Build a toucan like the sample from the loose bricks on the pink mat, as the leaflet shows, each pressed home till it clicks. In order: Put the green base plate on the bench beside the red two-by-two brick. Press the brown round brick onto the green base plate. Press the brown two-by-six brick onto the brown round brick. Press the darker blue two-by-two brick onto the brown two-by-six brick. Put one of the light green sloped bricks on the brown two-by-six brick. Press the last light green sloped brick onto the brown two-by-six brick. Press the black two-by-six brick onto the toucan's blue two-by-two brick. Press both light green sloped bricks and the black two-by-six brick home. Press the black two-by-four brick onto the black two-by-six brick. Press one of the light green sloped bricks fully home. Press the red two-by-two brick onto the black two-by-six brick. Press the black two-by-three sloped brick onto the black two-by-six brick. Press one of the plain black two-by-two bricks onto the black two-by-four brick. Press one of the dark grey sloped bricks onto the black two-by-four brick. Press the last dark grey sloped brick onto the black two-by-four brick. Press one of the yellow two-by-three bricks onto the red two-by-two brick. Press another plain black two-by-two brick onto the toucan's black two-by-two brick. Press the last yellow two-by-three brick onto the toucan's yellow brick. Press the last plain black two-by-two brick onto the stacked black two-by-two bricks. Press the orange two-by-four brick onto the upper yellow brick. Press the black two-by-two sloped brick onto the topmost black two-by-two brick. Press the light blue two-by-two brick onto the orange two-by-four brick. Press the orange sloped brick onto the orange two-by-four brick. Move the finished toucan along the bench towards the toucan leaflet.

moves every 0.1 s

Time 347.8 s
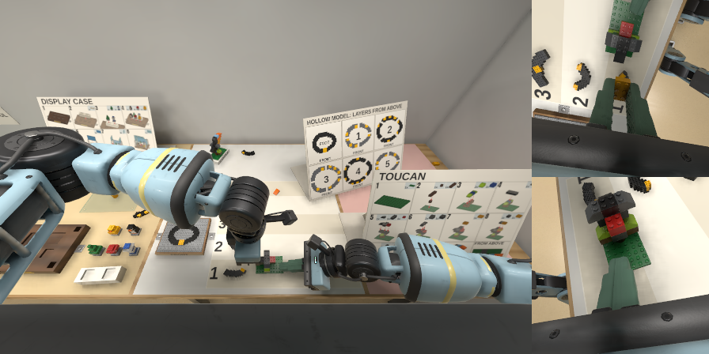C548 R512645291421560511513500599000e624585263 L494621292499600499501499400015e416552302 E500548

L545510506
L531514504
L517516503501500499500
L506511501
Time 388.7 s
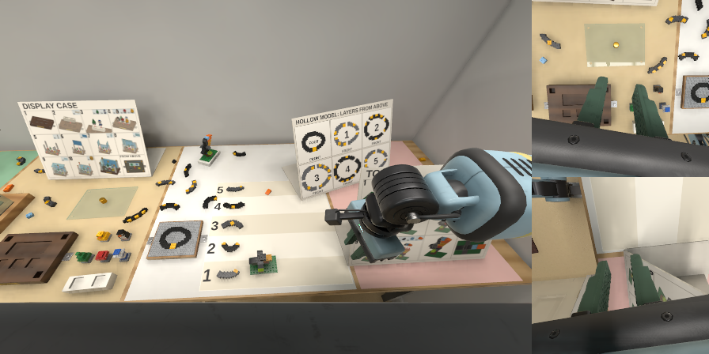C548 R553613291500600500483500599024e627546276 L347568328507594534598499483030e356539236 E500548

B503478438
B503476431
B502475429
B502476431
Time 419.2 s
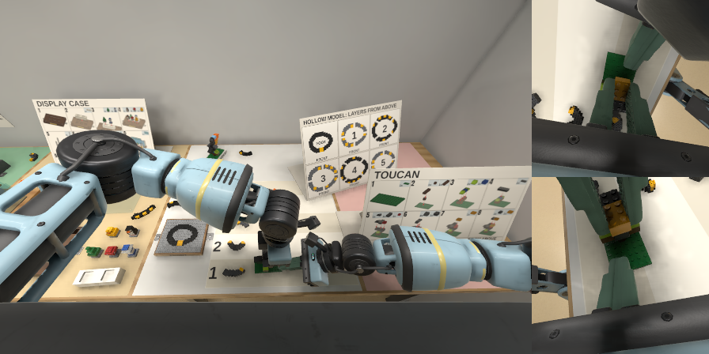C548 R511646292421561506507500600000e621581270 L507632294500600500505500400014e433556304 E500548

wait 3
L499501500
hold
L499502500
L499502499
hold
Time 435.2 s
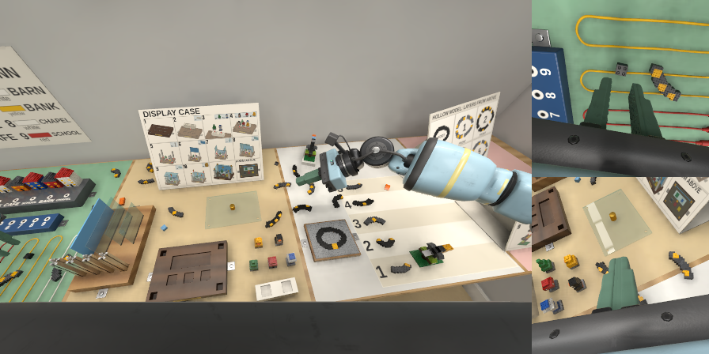C548 R525608340422561510512500599000e620562280 L319634300500600500496500400021e356549240 E500548

L500516500
L500516500
L500517499
L500517499
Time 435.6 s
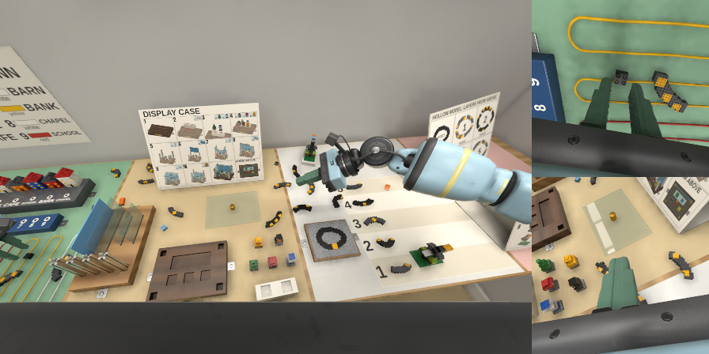C548 R525608340422561510512500599000e620562280 L319641300500600500496500400021e357552243 E500548

L501516500
L500513500
L500508501
L500503500
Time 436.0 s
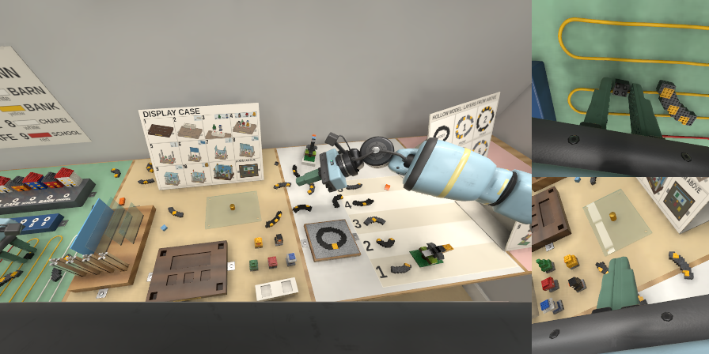C548 R525608340422561510512500599000e620562280 L319648300500600500496500400021e358554246 E500548

hold
hold
L500500500500500500478
hold
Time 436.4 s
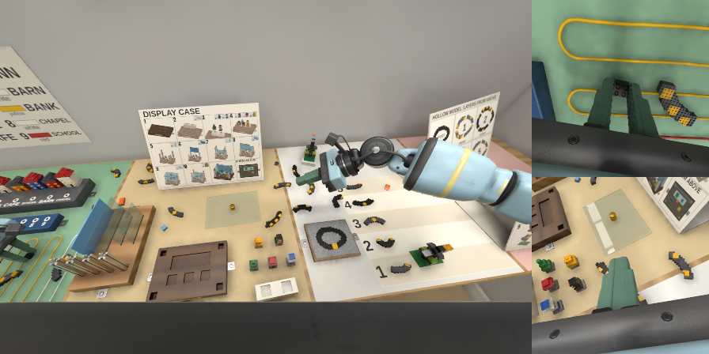C548 R525608340422561510512500599000e620562280 L319648300500600500496500400015e358554246 E500548

hold
hold
L500498500
L500485500
L500470500
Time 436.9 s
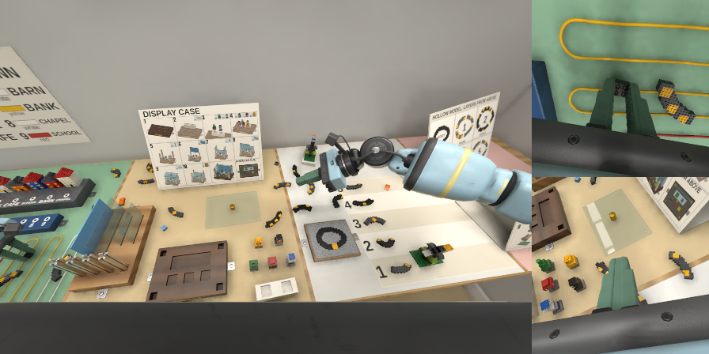C548 R525608340422561510512500599000e620562280 L319645300500600500496500400014e357553244 E500548

L500457500500502500500
L500450500500504500500
L500447500500504499500
L502447500500505499500
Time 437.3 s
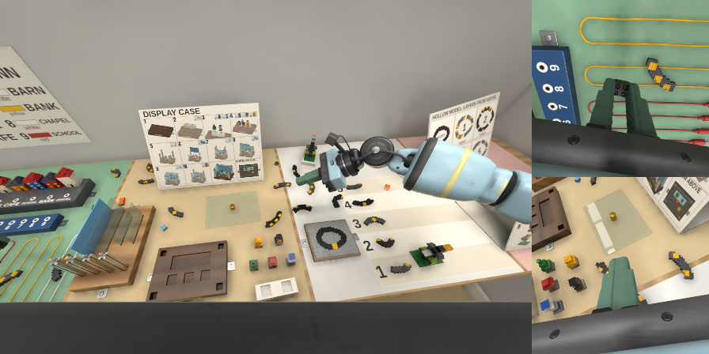C548 R525608340422561510512500599000e620562280 L319625300500600500491500400014e355548235 E500548

L509449502500505500500
L519454504499505500500
L533465507499505500500
L544476510500506499500
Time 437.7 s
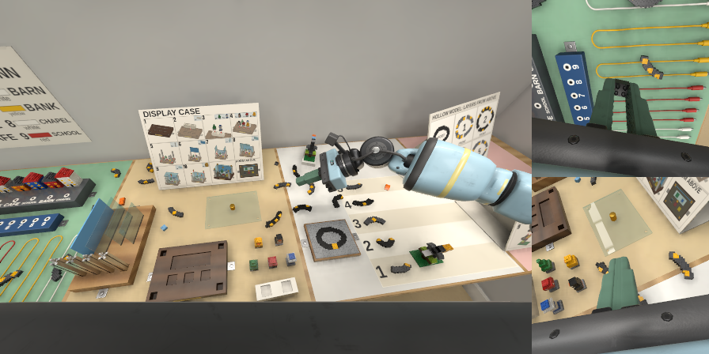C548 R525608340422561510512500599000e620562280 L327605302500600500484500401014e354546229 E500548

L550487511500506499500
L553493511499505499500
L554498511499505500500
L554500511500505499500
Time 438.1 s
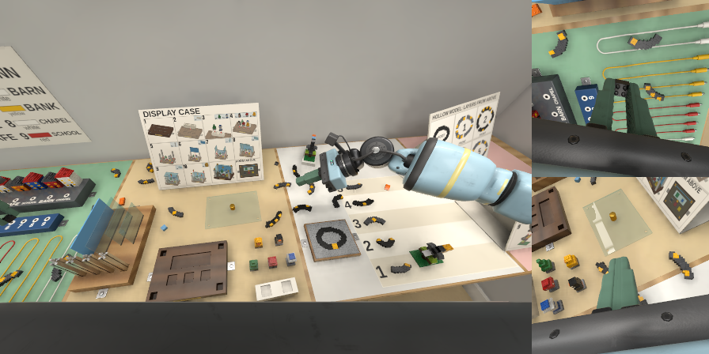C548 R525608340422561510512500599000e620562280 L349601306499600500476500403014e354545229 E500548

L554501511500506499500
L554500511500506499500
L554500511500505500500e503494520
L553501511500505500500e503492523
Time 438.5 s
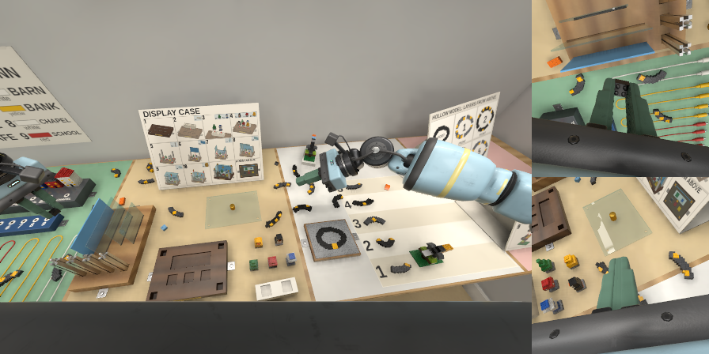C548 R525609340422561510512500599000e620562280 L373602311499600500468500405014e355545236 E500548

L553500512500505499500e506492527
L552501511499505499500e507494529
L552497511500505499500
L553500511500505500500
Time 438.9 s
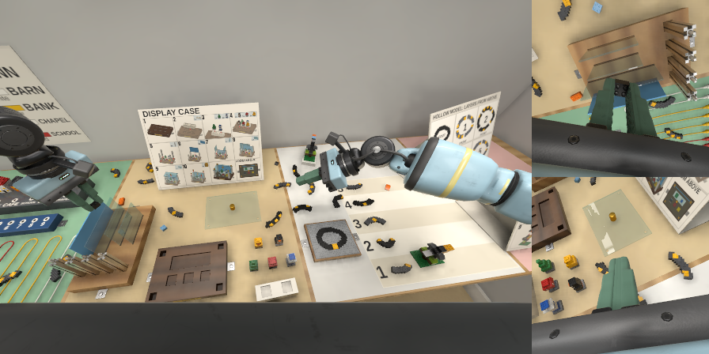C548 R525608340422561510512500599000e620562280 L395600315500600500461500408014e358540248 E500548

L553501511500505500500
L553500511500506500500
L553500511500506499500e521492537
L553500512501505499500e524491537
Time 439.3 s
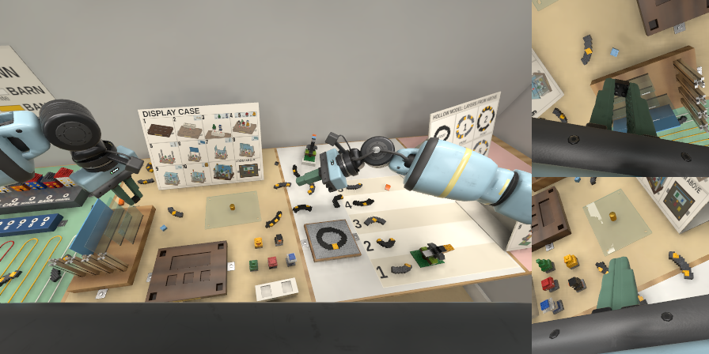C548 R525608340422561510512500599000e620562280 L419601320500600499453499411014e366538264 E500548

L552500511501505500500
L552501510500505500500
L553499511500505499500
L553500511500505499500e536495534
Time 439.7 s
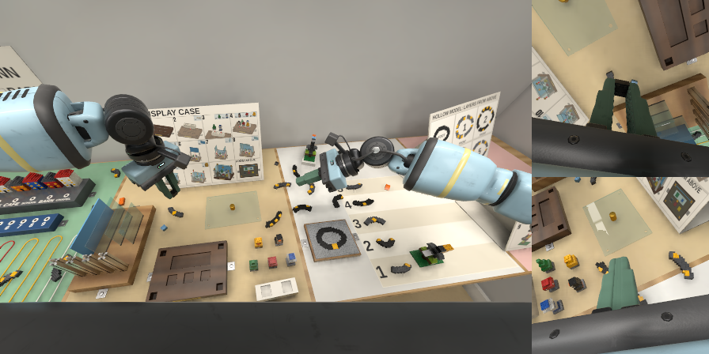C548 R525608340422561510512500599000e620562280 L442601325500600500447500415014e379536280 E500548

L553500511500505500500
L552499512500505500500
L553499511501505500500
L553500511501505500500e545499524
